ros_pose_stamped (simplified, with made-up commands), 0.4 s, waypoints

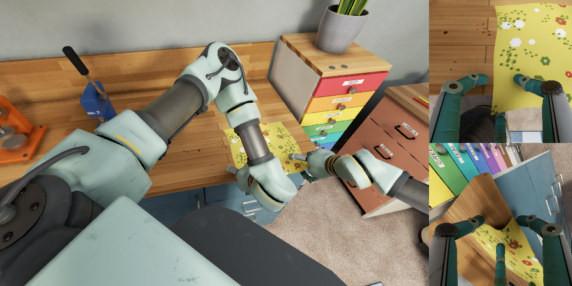R 582 4 824, 46 45 -77, -88 34 -32, 64, tips 0 -41 147, 35 20 146, -35 20 146. L 417 159 826, 46 45 -77, 88 -34 32, 52, tips 0 35 146, 29 -17 146, -29 -17 146. Camera 79 55 1376, 55 35 -76, 55 -83 1
right_pose: {position: {x: 0.5822, y: 0.0041, z: 0.8241}, orientation: {x: -0.572, y: 0.746, z: 0.044, w: 0.339}}
right_gripper: {position: 0.0644}
right_thumb: {thumb_x: 0.0000, thumb_y: -0.0407, thumb_z: 0.1468}
right_index: {index_x: 0.0346, index_y: 0.0201, index_z: 0.1464}
right_middle: {middle_x: -0.0346, middle_y: 0.0201, middle_z: 0.1464}
left_pose: {position: {x: 0.4170, y: 0.1593, z: 0.8258}, orientation: {x: -0.746, y: -0.572, z: -0.338, w: 0.043}}
left_gripper: {position: 0.0516}
left_thumb: {thumb_x: 0.0000, thumb_y: 0.0347, thumb_z: 0.1463}
left_index: {index_x: 0.0292, index_y: -0.0166, index_z: 0.1458}
left_middle: {middle_x: -0.0287, middle_y: -0.0167, middle_z: 0.1459}

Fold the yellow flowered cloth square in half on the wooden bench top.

right_pose: {position: {x: 0.5800, y: 0.0015, z: 0.8306}, orientation: {x: -0.569, y: 0.748, z: 0.042, w: 0.340}}
right_gripper: {position: 0.0537}
right_thumb: {thumb_x: 0.0000, thumb_y: -0.0339, thumb_z: 0.1463}
right_index: {index_x: 0.0299, index_y: 0.0175, index_z: 0.1458}
right_middle: {middle_x: -0.0299, middle_y: 0.0175, middle_z: 0.1458}
left_pose: {position: {x: 0.4161, y: 0.1578, z: 0.8318}, orientation: {x: -0.746, y: -0.572, z: -0.339, w: 0.043}}
left_gripper: {position: 0.0264}
left_thumb: {thumb_x: 0.0000, thumb_y: 0.0261, thumb_z: 0.1443}
left_index: {index_x: 0.0190, index_y: -0.0109, index_z: 0.1434}
left_middle: {middle_x: -0.0185, middle_y: -0.0110, middle_z: 0.1435}
